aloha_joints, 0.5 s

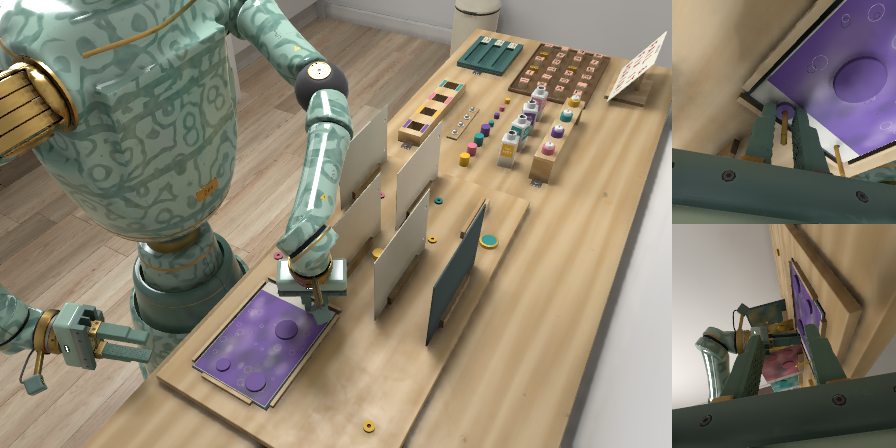R joints -51 18 24 125 140 -39 -7, 279 -317 83, 89 42 -17, -15 -9 -98, 40. L joints 85 -16 -107 51 123 -101 40, 451 -80 37, -11 19 -98, -86 -50 0, 17. Torso joints 324. Base. Camera 820 -576 813, -39 61 -69, 86 52 -3
[1.481, -0.285, -1.873, 0.889, 2.139, -1.769, 0.704, 0.16, -0.894, 0.322, 0.424, 2.185, 2.439, -0.676, -0.123, 0.37, 0.324, 0.000, 0.000, 0.000]

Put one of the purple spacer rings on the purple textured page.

[1.474, -0.282, -1.871, 0.886, 2.133, -1.762, 0.694, 0.26, -0.893, 0.324, 0.423, 2.186, 2.437, -0.673, -0.123, 0.37, 0.324, 0.000, 0.000, 0.000]
